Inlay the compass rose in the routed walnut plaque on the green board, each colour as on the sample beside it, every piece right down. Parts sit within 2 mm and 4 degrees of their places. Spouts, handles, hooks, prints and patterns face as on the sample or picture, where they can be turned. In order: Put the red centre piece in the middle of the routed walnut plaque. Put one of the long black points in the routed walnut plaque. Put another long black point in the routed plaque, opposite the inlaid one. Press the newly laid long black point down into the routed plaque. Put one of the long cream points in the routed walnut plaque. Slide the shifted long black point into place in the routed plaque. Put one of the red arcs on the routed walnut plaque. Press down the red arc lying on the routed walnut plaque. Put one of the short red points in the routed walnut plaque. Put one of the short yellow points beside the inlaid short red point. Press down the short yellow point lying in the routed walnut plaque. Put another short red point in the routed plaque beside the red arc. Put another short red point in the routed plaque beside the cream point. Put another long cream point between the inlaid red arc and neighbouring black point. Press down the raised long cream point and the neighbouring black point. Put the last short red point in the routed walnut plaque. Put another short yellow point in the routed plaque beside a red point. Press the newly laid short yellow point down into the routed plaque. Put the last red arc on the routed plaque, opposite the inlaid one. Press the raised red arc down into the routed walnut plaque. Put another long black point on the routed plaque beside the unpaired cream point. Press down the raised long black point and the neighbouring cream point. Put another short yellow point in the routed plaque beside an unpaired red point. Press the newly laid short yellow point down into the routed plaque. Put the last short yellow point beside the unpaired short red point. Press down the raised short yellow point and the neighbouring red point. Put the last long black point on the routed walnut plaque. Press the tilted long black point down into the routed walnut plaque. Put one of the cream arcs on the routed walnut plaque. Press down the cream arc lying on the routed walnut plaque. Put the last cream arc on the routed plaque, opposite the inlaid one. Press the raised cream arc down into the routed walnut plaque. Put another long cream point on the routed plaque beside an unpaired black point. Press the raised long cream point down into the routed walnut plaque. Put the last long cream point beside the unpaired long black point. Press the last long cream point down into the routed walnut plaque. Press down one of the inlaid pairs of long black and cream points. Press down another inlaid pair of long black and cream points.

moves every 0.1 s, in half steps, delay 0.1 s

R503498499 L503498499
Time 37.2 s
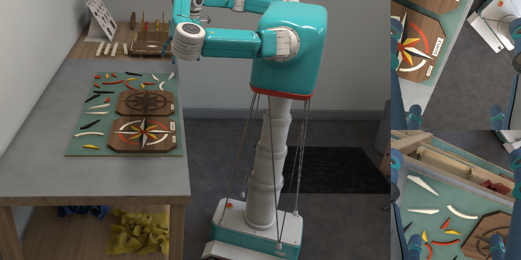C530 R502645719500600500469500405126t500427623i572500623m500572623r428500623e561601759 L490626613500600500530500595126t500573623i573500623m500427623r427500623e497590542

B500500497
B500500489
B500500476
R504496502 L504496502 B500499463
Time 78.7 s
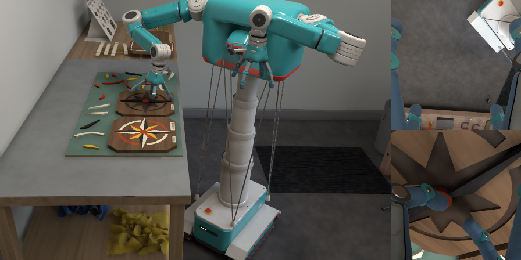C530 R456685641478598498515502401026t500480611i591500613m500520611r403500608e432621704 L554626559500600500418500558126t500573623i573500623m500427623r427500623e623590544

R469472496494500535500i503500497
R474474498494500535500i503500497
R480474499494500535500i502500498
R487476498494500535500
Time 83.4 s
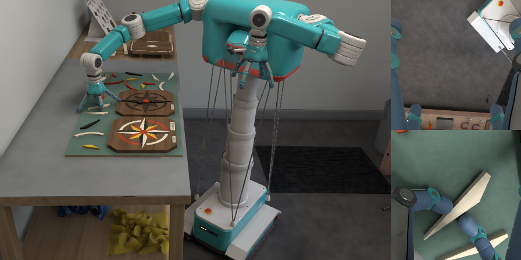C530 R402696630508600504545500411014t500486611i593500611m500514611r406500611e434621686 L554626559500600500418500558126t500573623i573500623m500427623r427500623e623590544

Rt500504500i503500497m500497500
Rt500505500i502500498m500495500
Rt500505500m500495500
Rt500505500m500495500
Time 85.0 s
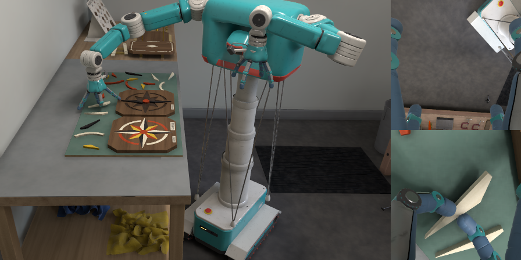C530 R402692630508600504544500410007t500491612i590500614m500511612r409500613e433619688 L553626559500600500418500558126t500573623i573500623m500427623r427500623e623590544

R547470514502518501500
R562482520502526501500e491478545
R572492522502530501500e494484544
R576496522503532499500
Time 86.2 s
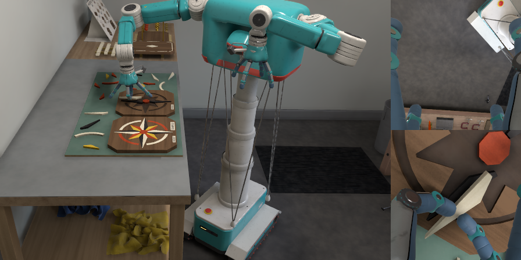C530 R435688640507600504499504400007t500491612i590500614m500511612r409500614e430614707 L554626559500600500418500558126t500573623i573500623m500427623r427500623e623590544

R502500501
hold
hold
R500502500499502502500
R500508500500502504500
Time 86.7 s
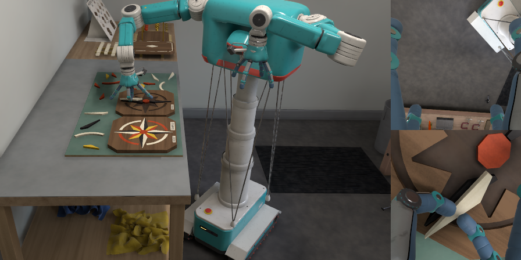C530 R435689640507600504498504400007t500491612i590500614m500511612r409500614e431615707 L554626559500600500418500558126t500573623i573500623m500427623r427500623e623590544

R501510503500500504500
R501506503
R502504501
hold
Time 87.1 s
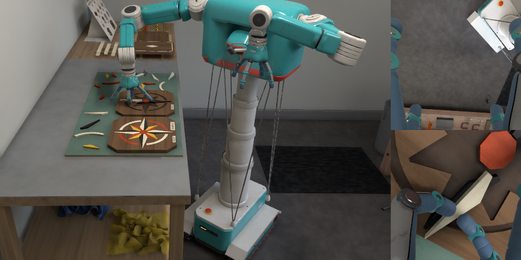C530 R435691639505600503498503400007t500491612i590500614m500511612r409500614e431616707 L554626559499600500418500558126t500573623i573500623m500427623r427500623e623590544

R503504504
R502502505
R503502508
hold
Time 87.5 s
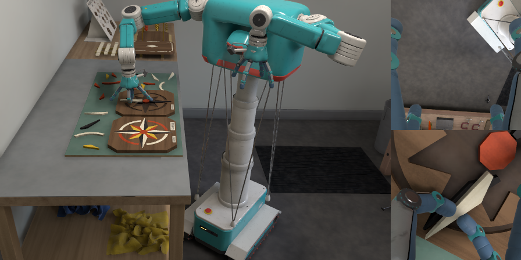C530 R435691640505600503498503400007t500491611i590500614m500511611r409500614e431616707 L554626559499600500418500558126t500573623i573500623m500427623r427500623e623590544

hold
R503502504
R501504503
R501504503
hold
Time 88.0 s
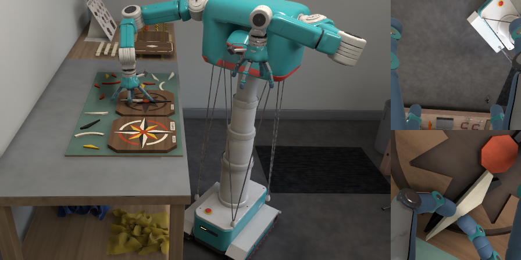C530 R435692640505600503498503400007t500491611i590500614m500511611r409500614e431616707 L554626559499600500418500558126t500573623i573500623m500427623r427500623e623590544

hold
R501496503
R502492501502500501500
R501494498504504509500
R499498497505506516500
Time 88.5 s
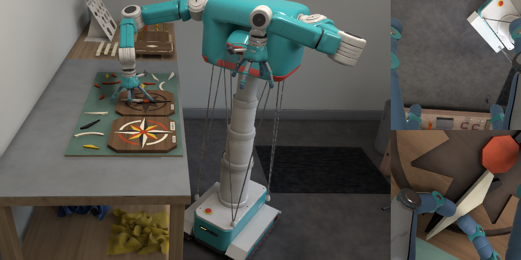C530 R435692640505600504497504400007t500491611i590500614m500511612r409500614e431616707 L553626559500600500418500558126t500573623i573500623m500427623r427500623e623590544

R500500500503504513500
hold
R499500502
hold
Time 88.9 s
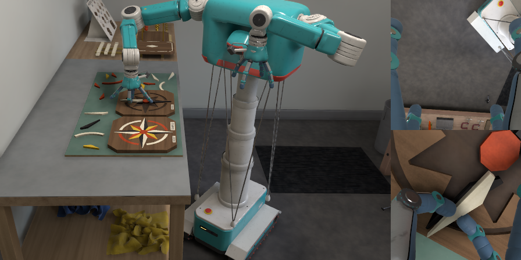C530 R435692640497600506494506400007t500491611i590500614m500511612r409500614e431616705 L554626559500600500418500558126t500573623i573500623m500427623r427500623e623590544

R501500503
R503500504
R504500506
hold
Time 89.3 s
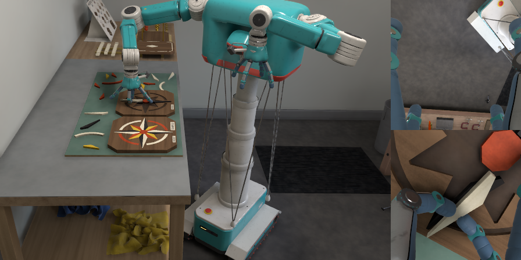C530 R435692640497600506494506400007t500491611i590500614m500511611r409500614e431616705 L554626559500600500418500558126t500573623i573500623m500427623r427500623e623590544

hold
R501502503
hold
R501504503
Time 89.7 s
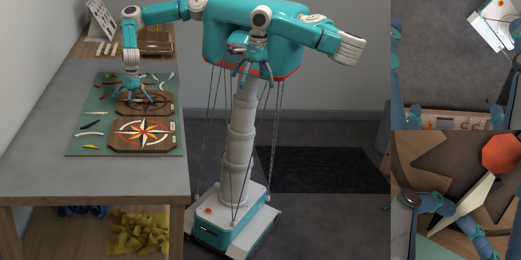C530 R435692640497600506494506400007t500491611i590500614m500511611r409500614e431616706 L554626559500600500418500558126t500573623i573500623m500427623r427500623e623590544

R501504503
hold
hold
R501496503
R501492503
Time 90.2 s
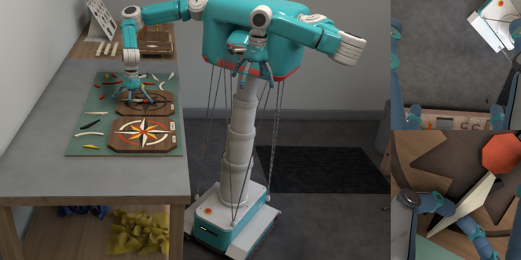C530 R435692640497600506494506400007t500491611i590500614m500511611r409500614e431616706 L554626559499600500418500558126t500573623i573500623m500427623r427500623e623590544

R498496499503500504500
R496500496505498507500
hold
R500500500502500501500
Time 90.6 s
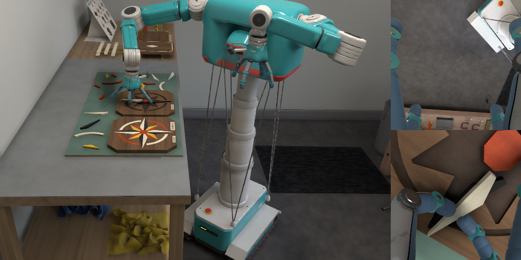C530 R435692640494599508495508400007t500491611i590500614m500511612r409500614e431616704 L554626559500600500418500558126t500573623i573500623m500427623r427500623e623590544

R502502501
hold
R503502504
R504502506
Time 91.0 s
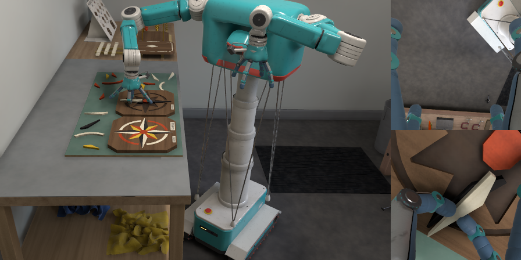C530 R435692640494599509495509401007t500491611i590500614m500511611r409500614e431616704 L554626559499600500418500558126t500573623i573500623m500427623r427500623e623590544

hold
R502502505
hold
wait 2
R502504505
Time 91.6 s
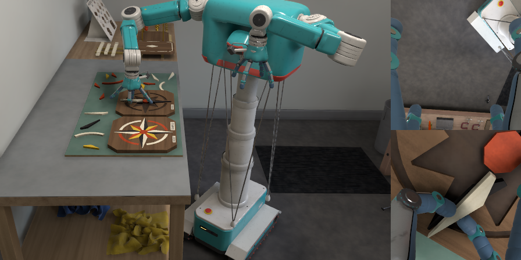C530 R435692640494599509495508400007t500491611i590500614m500511612r409500614e431616704 L554626559499600500418500558126t500573623i573500623m500427623r427500623e623590544

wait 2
Rt500502500m500494497
hold
Rt500501500i501500499m500495498
Ri499500500m500498499
Rt500499500i499500500m500501500
Rt500498500i501500500m500502500
R501502503t500497500m500503500
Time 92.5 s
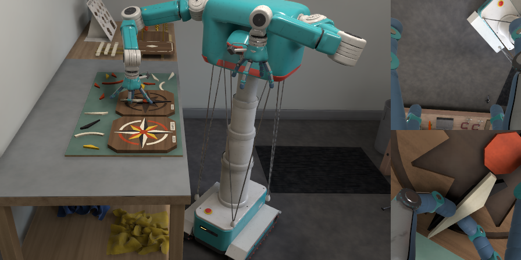C530 R435692641494599509495508401009t500490611i589500615m500512612r409500614e431616704 L554626559499600500418500558126t500573623i573500623m500427623r427500623e623590544

hold
Ri499500500
Ri499500501m500499500
Ri498500502m500499500
Ri499500501
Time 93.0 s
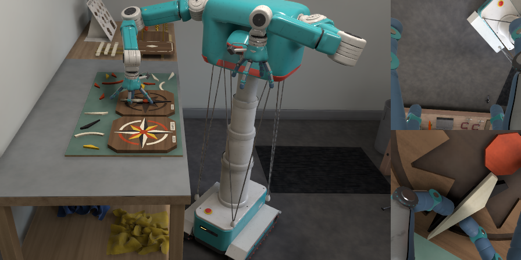C530 R435693641494599509494509401013t500488611i591500613m500514612r409500614e431617704 L554626559500600500418500558126t500573623i573500623m500427623r427500623e623590544

hold
hold
R501478503t500493500i501500499m500506500r498500498
R497458501500500504500i499500500r496500497
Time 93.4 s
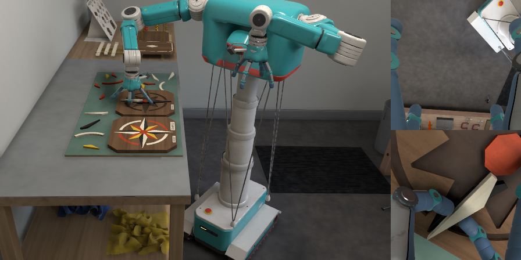C530 R435692641495599509495509401013t500488611i589500614m500514611r409500614e431617704 L554626559500600500418500558126t500573623i573500623m500427623r427500623e623590544

R482456500498500513500t500494500i507500494
R469466500498498521500r494500495
R462470501497496528500r497500497
R462472501498498530500r497500497
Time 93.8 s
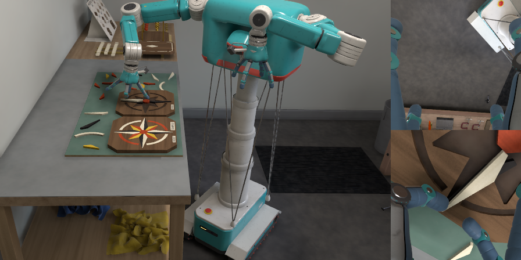C530 R430684641483598508495507400025t500481611i591500613m500519612r406500611e430612705 L554626559500600500418500558126t500573623i573500623m500427623r427500623e623590544

R463474502498498530500
R469476500497496532500
R472476502497498532500i503500497
R477476502497498532500i502500498e498488495
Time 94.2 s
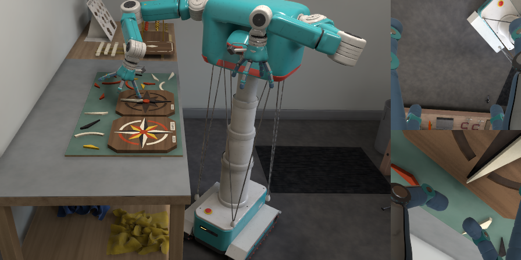C530 R422679640460591505496504400026t500481611i593500611m500520612r404500609e430610706 L554626559500600500418500558126t500573623i573500623m500427623r427500623e623590544

R481478502498498530500e499492493
R487478500498498530500
R495486502497498528500i502500498
R499492502497498523500
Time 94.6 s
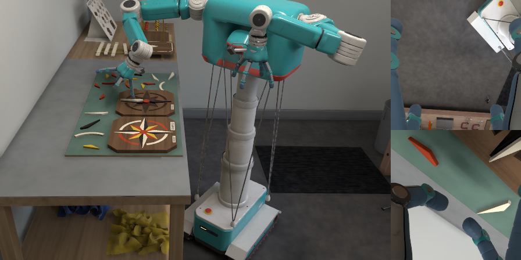C530 R417674640439579503496501400026t500481611i592500612m500520612r404500609e429609705 L554626559500600500418500558126t500573623i573500623m500427623r427500623e623590544

R501500503500498513500i504500496
R501508503
R499516502501500503500
R497522501
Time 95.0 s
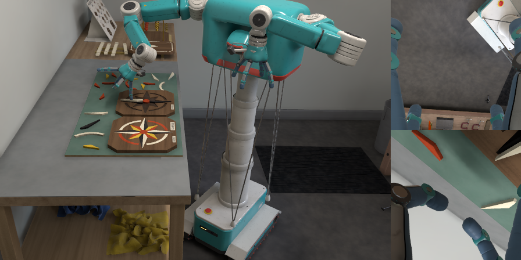C530 R417675640433574502497500400026t500481611i592500612m500520612r404500609e430610704 L554626559500600500418500558126t500573623i573500623m500427623r427500623e623590544

R496530503500500504500i505500496
R495536502
R495538502i506500495
R498536504502502510500i505500495
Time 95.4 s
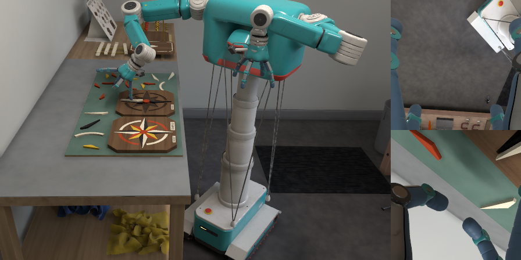C530 R416675640434575501498499400026t500481611i593500611m500520612r404500609e430611704 L554625559499600500418500558126t500573623i573500623m500427623r427500623e623590544

Ri505500495
R496502498500500500500i505500494
Ri506500494
Ri504500496
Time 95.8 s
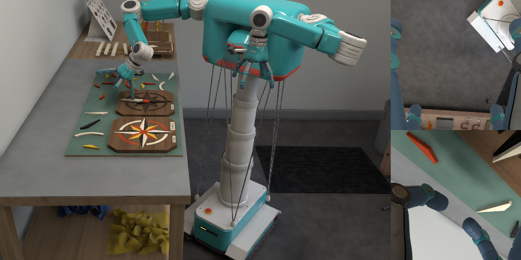C530 R415675640438579500499500400026t500481611i596500608m500520612r404500609e430610705 L554626559500600500418500558126t500573623i573500623m500427623r427500623e623590544

Ri500500501
Ri499500502
R501500503501500498500t500496500m500504500
R502504501501500485500i499500501
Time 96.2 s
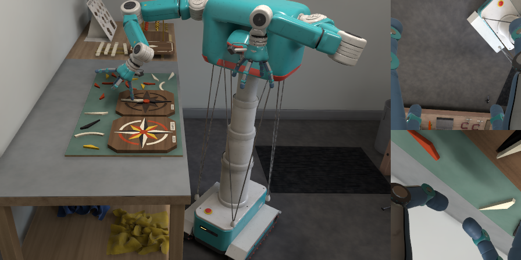C530 R416676640436577501499500400026t500481611i597500608m500520612r404500609e430610705 L554626559499600500418500558126t500573623i573500623m500427623r427500623e623590544

R505506503499502475500i501500499
R512510504497502470500
R518514504497500470500i500500499
R524516505499500470500i499500501
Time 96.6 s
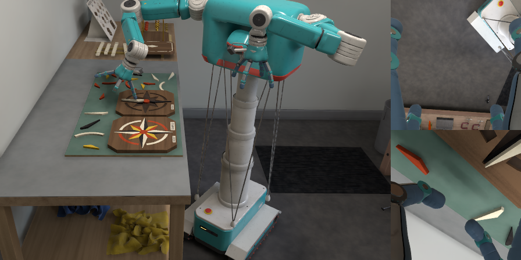C530 R418679640453588501498500400033t500477611i597500608m500523612r404500609e430609707 L554626559500600500418500558126t500573623i573500623m500427623r427500623e623590544

R530518506500500469500
R537516507498500468500
R543516508498502468500
R549518509499502470500
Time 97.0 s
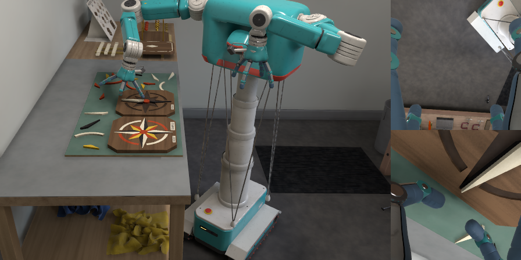C530 R425683641475597500498500400034t500476611i596500608m500524612r404500609e430609709 L554626559500600500418500558126t500573623i573500623m500427623r427500623e623590544

R551516510499500470500
R545514509499500475500
R534510508500500482500
R519502503
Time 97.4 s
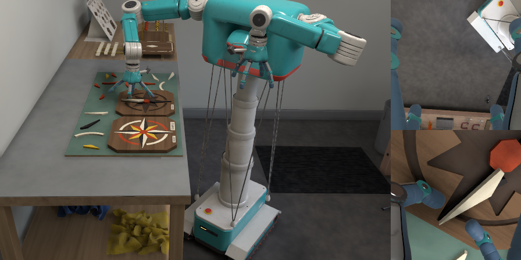C530 R436687643495600500497500400034t500476611i596500609m500524612r404500609e430611711 L554626559500600500418500558126t500573623i573500623m500427623r427500623e623590544

hold
hold
hold
R500494504t500494500m500506499
R501492507t500490504m500515507
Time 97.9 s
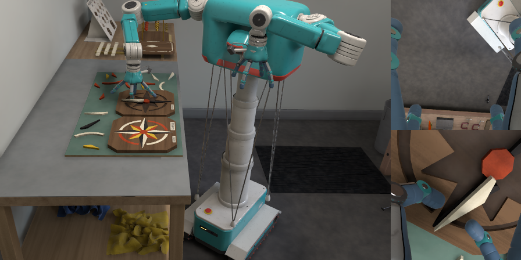C530 R437687643497600500497500400034t500476611i596500609m500524612r404500609e430611711 L554626559500600500418500558126t500573623i573500623m500427623r427500623e623590544

R504494509t500484511m500516511
R508496511t500486511m500513510
R513496511503500499500m500508506
R517494511504500500500
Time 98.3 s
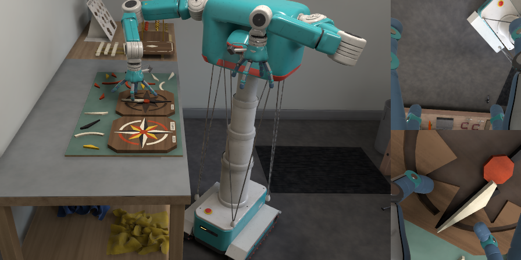C530 R438687645497600501497501400067t500460622i596500609m500540622r404500609e430610713 L554626559500600500418500558126t500573623i573500623m500427623r427500623e623590544

R523490512504500500500
R524490514504500500500
R526490515506500501500t500499500
R527488513507500499500
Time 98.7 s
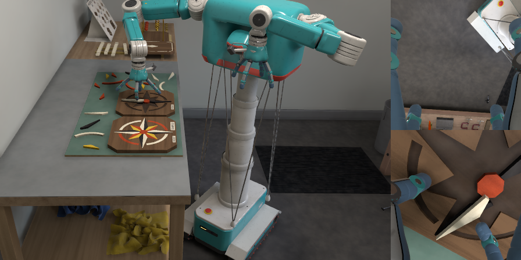C530 R443685648497600505497504400072t500458623i596500609m500543623r404500609e430610713 L554626559500600500418500558126t500573623i573500623m500427623r427500623e623590544

R527488513507500499500
R525490513
R523490512504500500500
R519492512504500500500
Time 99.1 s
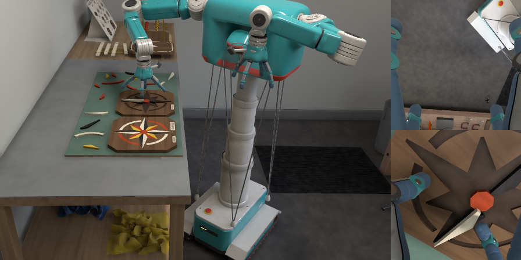C530 R448683651497600509497509400072t500457623i596500609m500543623r404500609e430610713 L554626559500600500418500558126t500573623i573500623m500427623r427500623e623590544

R514506507503500499500
R509518504503500499500
R505520503
R502516501
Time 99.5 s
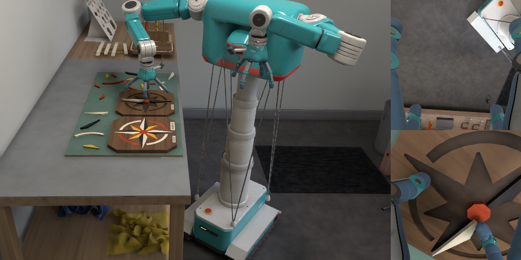C530 R451686652498599511497511401072t500457623i596500609m500543623r404500609e430611712 L554626559500600500418500558126t500573623i573500623m500427623r427500623e623590544

R498508499
R496500500
R495496502
R493496501
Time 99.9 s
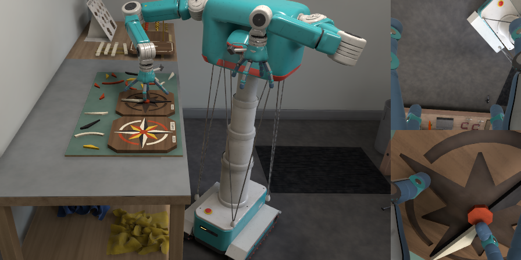C530 R450688652498599511497511401072t500457623i596500609m500543623r404500609e431612711 L554626559500600500418500558126t500573623i573500623m500427623r427500623e623590544

R493498501
R496498500
R497496501
hold
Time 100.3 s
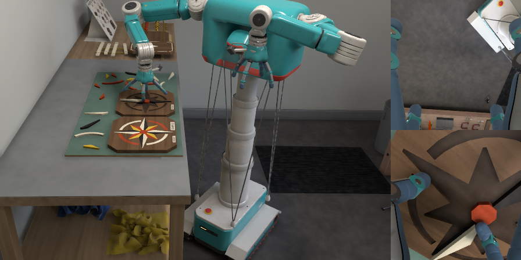C530 R449688652498599511497511401072t500457623i596500609m500543623r404500609e430612712 L554626559500600500418500558126t500573623i573500623m500427623r427500623e623590544

R502496501
R504494502
R504488502
R500484500
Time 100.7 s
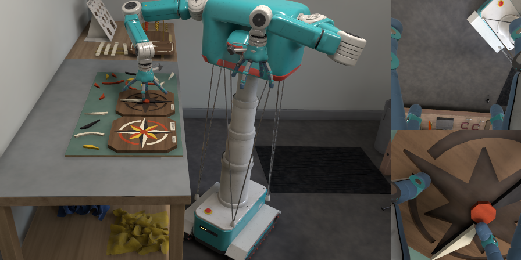C530 R449687652498599511497511401072t500457623i596500609m500543623r404500609e430612712 L554626559500600500418500558126t500573623i573500623m500427623r427500623e623590544

R489488490497500501500
R478496478493500501500e498494495
R466502465489500499500e499498488
R459502457487500500500
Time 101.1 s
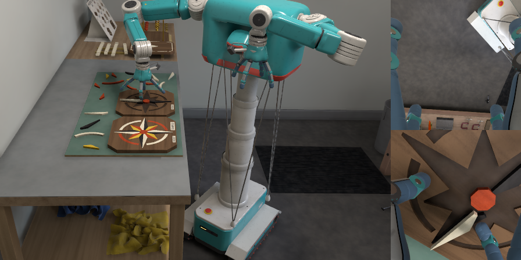C530 R446685648497600508497508400072t500457623i596500609m500543623r404500609e430610711 L554626559499600500418500558126t500573623i573500623m500427623r427500623e623590544

R462502461488500501500
R472502470493500501500
R487498485496500500500
hold
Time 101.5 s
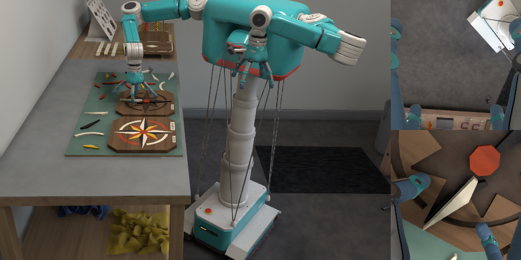C530 R438686640498600501497501400072t500457623i596500609m500543623r404500609e430612708 L553626559500600500418500558126t500573623i573500623m500427623r427500623e623590544

hold
hold
R495500502499502497500t500504496m500496496
R488500501496502494500t500509493m500488488
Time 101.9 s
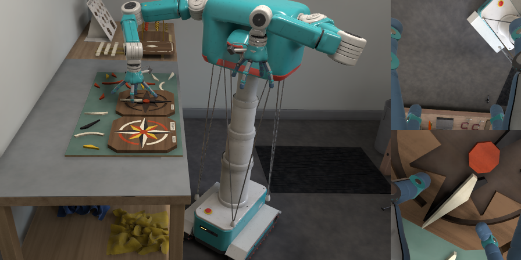C530 R438686640498600500497500400072t500457623i596500609m500543623r404500609e430612708 L554626559500600500418500558126t500573623i573500623m500427623r427500623e623590544

R491502500496502494500t500512489
R497506501t500511491m500489492
Rt500508495m500489497
Rt500504498m500489499
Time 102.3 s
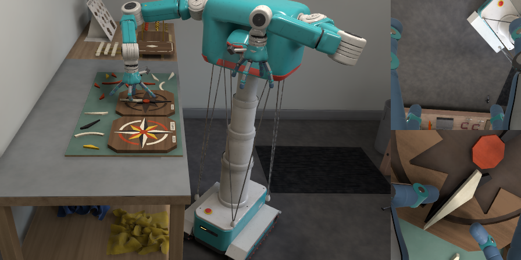C530 R437688640501600499496499400046t500471612i596500609m500530612r404500609e430612709 L554626559500600500418500558126t500573623i573500623m500427623r427500623e623590544

R501498503t500503499m500487499
Rt500503499m500494499
Rt500505500m500495500
Rt500506500m500496500
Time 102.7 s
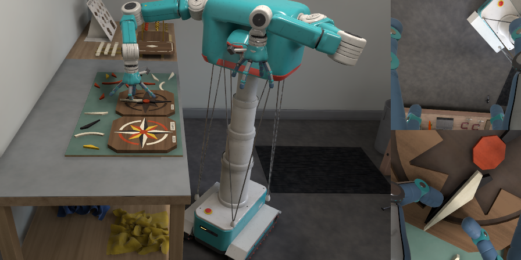C530 R437688640501600499496499400030t500475611i596500609m500518611r404500609e430612709 L554626559500600500418500558126t500573623i573500623m500427623r427500623e623590544

Rt500504500m500499500
Rt500505497i499500501m500491495r502500502
Rt500503500i500500499m500499500r499500500
R502498501501500498500t500504501
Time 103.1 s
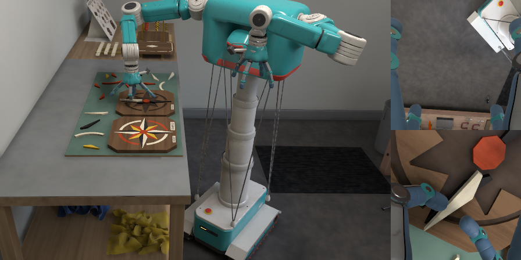C530 R437688640501600499496499400019t500481610i596500609m500513609r405500609e430612709 L554626559500600500418500558126t500573623i573500623m500427623r427500623e623590544

R502496501502498496500t500503501m500502502
R499496502501498494500t500502499i501500499m500496498
Rt500508494i501500500m500486491r502500502
Rt500501500i503500497m500501500r498500498
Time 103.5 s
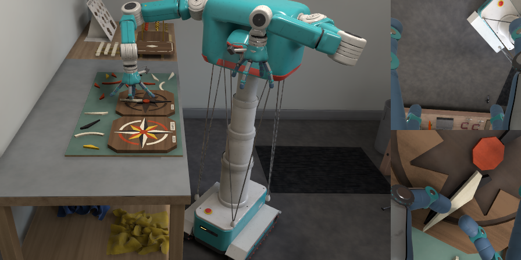C530 R437688640505600500497500400014t500484610i593500611m500512610r405500610e430612709 L554626559500600500418500558126t500573623i573500623m500427623r427500623e623590544

Rt500500502r498500498
Rm500508505r498500498
Rr498500498
R502504501
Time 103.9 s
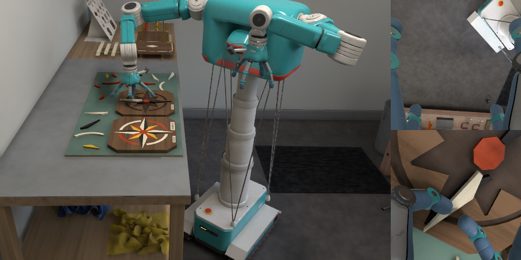C530 R437688640505600500497500400014t500486611i596500609m500513610r405500610e430612709 L554626559500600500418500558126t500573623i573500623m500427623r427500623e623590544

R501512503
R501514503
R502512501
R502506501
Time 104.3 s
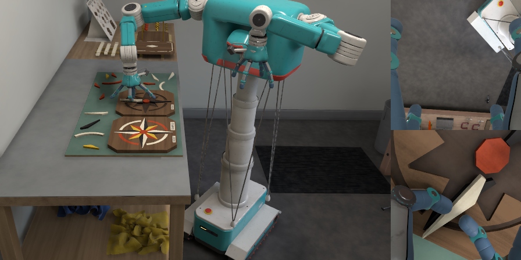C530 R437690640505600500497500400015t500486611i596500608m500514611r405500610e431613709 L553626559500600500418500558126t500573623i573500623m500427623r427500623e623590544

hold
hold
Rt500505500m500495500r498500498
hold
Rt500505500m500495500
